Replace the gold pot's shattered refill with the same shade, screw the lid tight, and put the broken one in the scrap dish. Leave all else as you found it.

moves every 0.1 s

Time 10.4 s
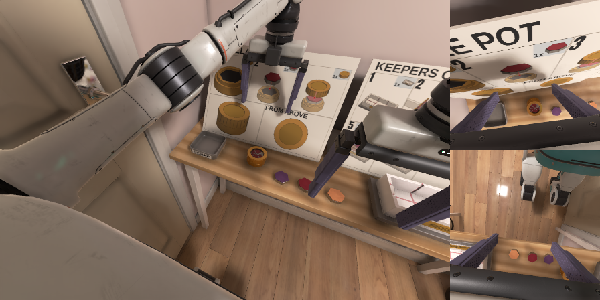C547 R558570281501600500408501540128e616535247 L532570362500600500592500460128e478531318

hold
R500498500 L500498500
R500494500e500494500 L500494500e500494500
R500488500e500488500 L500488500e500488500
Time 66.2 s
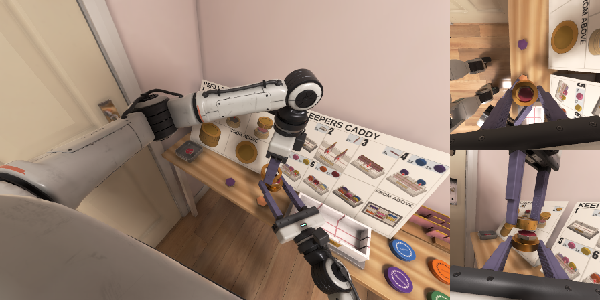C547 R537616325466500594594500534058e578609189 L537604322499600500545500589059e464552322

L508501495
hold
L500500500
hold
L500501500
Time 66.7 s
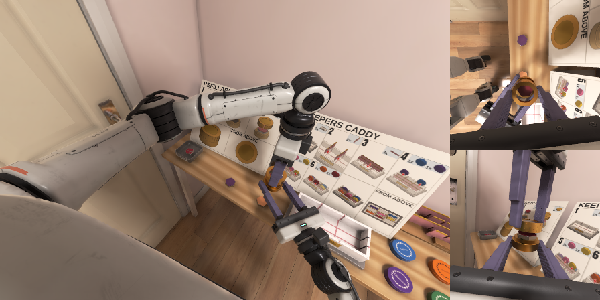C547 R537616325466500594594500534058e578609189 L539605321500600500545500589059e466552321

L500503500
L500506500
L500509500
L500510500
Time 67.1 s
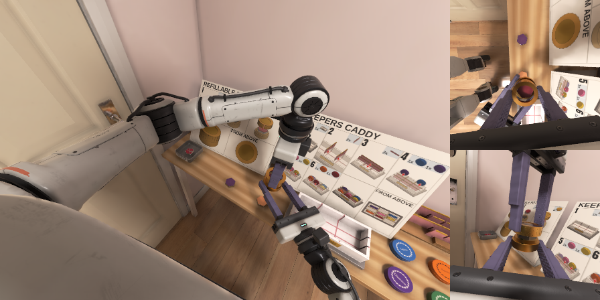C547 R537616325466500594594500534058e578609189 L539607321500600500545500589059e465554321

L500508500
L500506500500502500500
L500503500500511500500
L500501500500522500500
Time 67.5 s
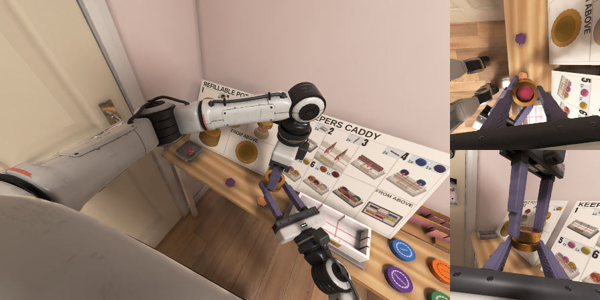C547 R537616325466500594594500534058e578609188 L539610321500600500551500586059e465555321

L500501500500536500500
L500501500500547500500e500493502
L500501500500551500500
L500501500500552500500
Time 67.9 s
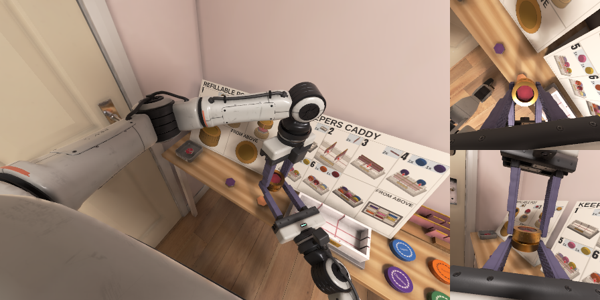C547 R537616325466500594594500534058e578609188 L539610321500600500588500547059e465552321

L501501500500552500500
L501501500500552500500e498492502
L500501500500552499500
L500500500500552499500
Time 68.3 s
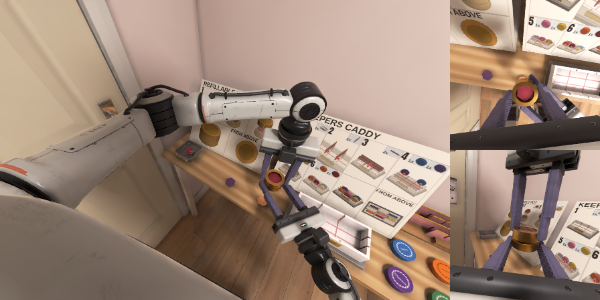C547 R537615325466501594594500534058e579608189 L539610321499600500592500462059e465549322

L501500500500552499500
L501501499500552500500
R500499500501500501500 L501501499500552499500
L500501499500552499500e498493502
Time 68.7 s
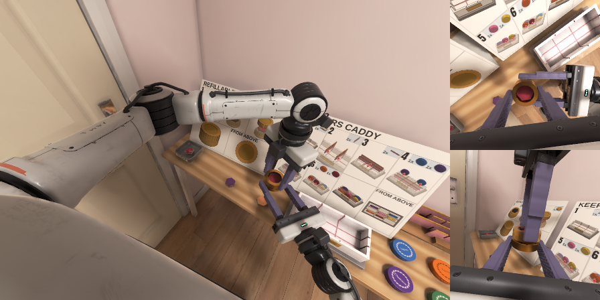C547 R537615325466501594594500534058e579608189 L539610321499600501538501408059e465548322

L500500500499552499500
L501500500499552500500
L501500500499552500500
L500500499499552500500
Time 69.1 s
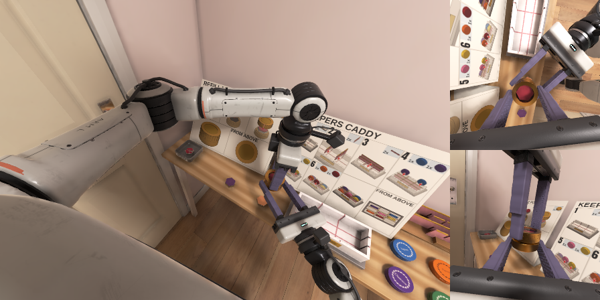C547 R537615325466501594594500534058e579608189 L539610321499600501462500408059e465546323

L500500499499552499500
R499499500 L500500499499552499500e498496501
L500500500499552500500
L500501500500552500500
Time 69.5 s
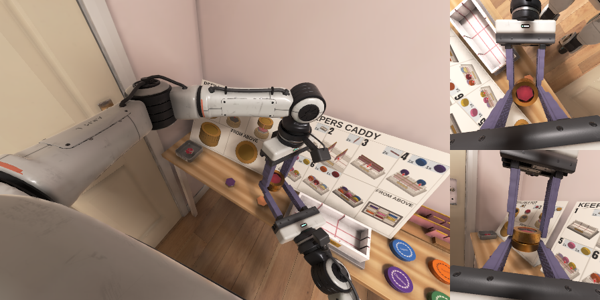C547 R537616325467500594594500533058e578609188 L539610321500600500408500462059e464545323

L501501500500552500500
L501500500500552500500e498495501
Re502500501 L500500500500552500500
L500500500500552499500
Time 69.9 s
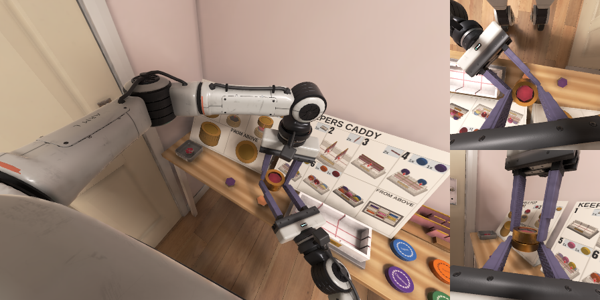C547 R537615325467500594594500533058e578609188 L539610321499600501408499538059e464542323

L501500500499552499500
L501501500499551500500
L501500500500542499500
L500500499500530499514
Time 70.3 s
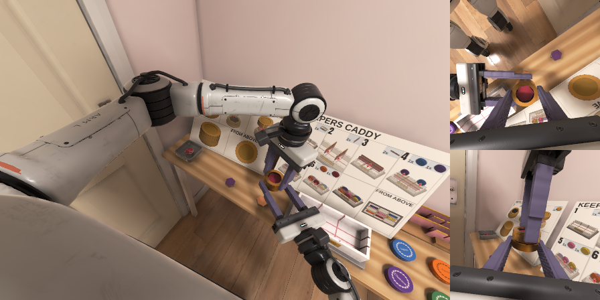C547 R537615325467500594594500533058e578609189 L539610321500600500456499590059e464543323

L500500500499515499509
L501500500499505499500
hold
hold
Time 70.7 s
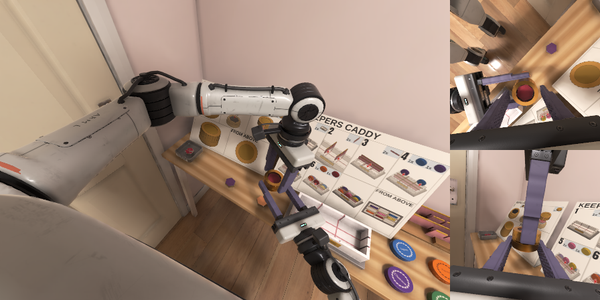C547 R537615325466500594594500534058e578609188 L539610321500600500470500595072e464543323

hold
L500500500500498500500
L500500500500489500500
L500500500500477500500
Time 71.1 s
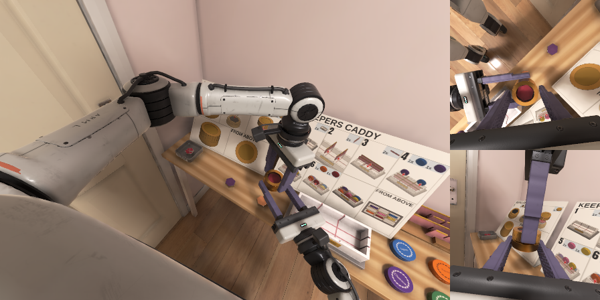C547 R537615325466500594594500534058e578609188 L539610321501600500463500593068e464543323

L500500500500463500500e501499500
L500500500500453501500
L500500500500448500500
L500500500500447500500
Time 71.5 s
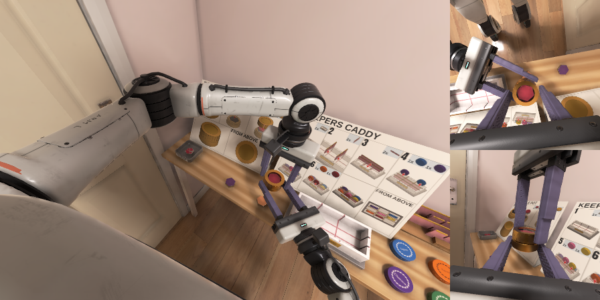C547 R537615325466500594594500534058e578609188 L539610321500600500414500551068e464544323

L499500500500447500500e500501500
L500500500500447500500
L500500500500447500500
L500500500500447500500
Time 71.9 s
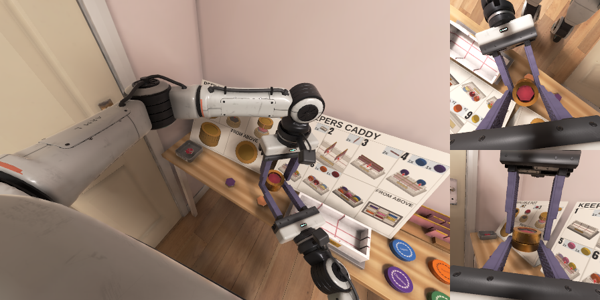C547 R537615325466500594594500534058e577609188 L539610321501600500401501484068e464545323

L500500500500448500500e500500500
L500500500500448501500
L500500500500447501500
L500500500500447500500
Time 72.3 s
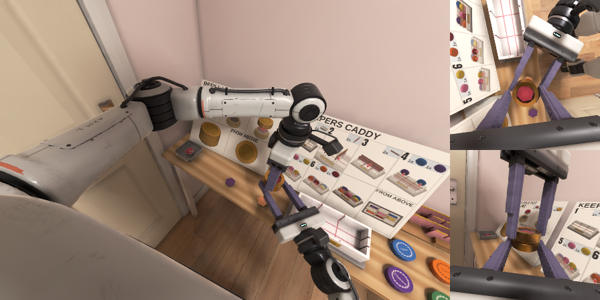C547 R537615325466500594594500534058e578609188 L539610321500600500451500413068e465546323

L500500500500447500500
L500500499500447500500e498502500
L500501499500448500500
L500500500500448500500
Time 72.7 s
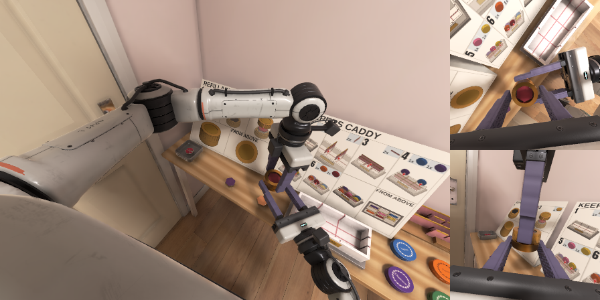C547 R537615325466500594594500534058e578609189 L539610321500600500528500404068e464547322

L500500500500447500500
L500500500500447500500
L500500500500447500500e499503499
L500500500500447500500
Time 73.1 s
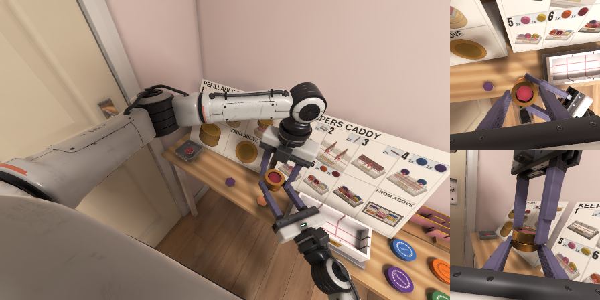C547 R537615325466500594594500534058e578609188 L539610321499600500588500453068e465550322

L500500500500448500500
L500500500500450500500
L500500500500458499500
L500500500500470499500e500502500
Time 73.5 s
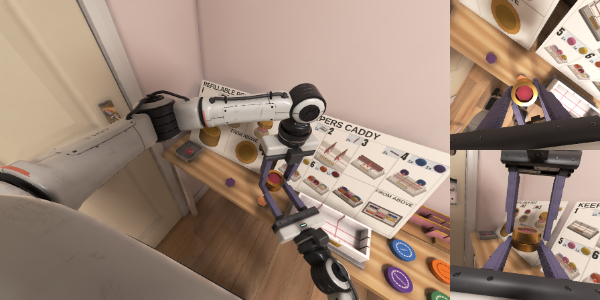C547 R537616325466500594594500534058e577609188 L539610321500600500597500523068e465553321

L499500500500484500500
hold
hold
L500500500500500500479
hold
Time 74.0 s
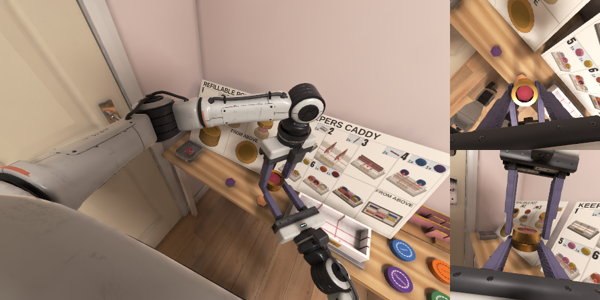C547 R537616325466500594594500534058e577609188 L539610321500600500593500537068e465553321

hold
hold
hold
hold
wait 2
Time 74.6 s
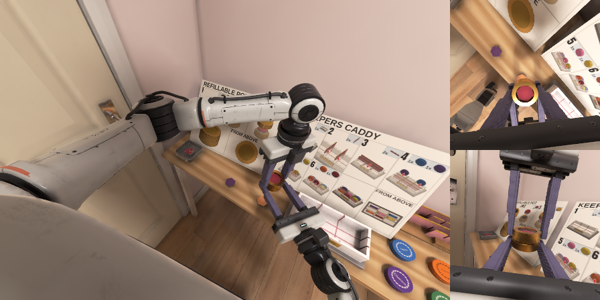C547 R537616325467500594594500533058e577609188 L539610321500600500593500537059e465553321

L500500500500512500500
L500500500500525500500
L501500500500539500500
L501500500500549500500
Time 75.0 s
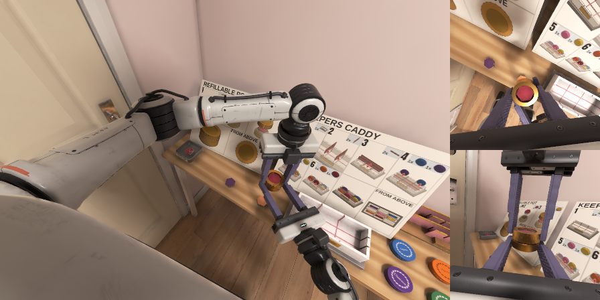C547 R537616325467500594594500533058e577609188 L539610321499600500600501493059e465552321

L501500500500554500500e499492502
L500500500500555499500
L500500500500555499500
L501500500500555499500
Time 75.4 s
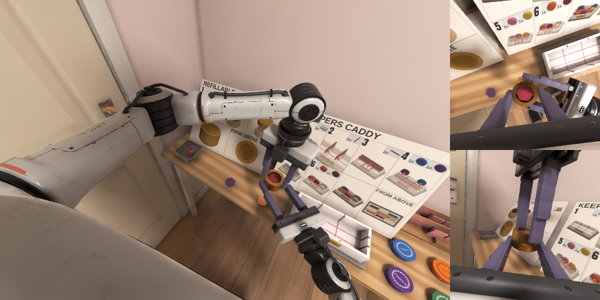C547 R537615325467500594594499533058e579609189 L539610321499600500563501422059e465549322

L501500500500555500500
L501500500500555500500e499493501
L501500500499555499500
L501500500499555499500
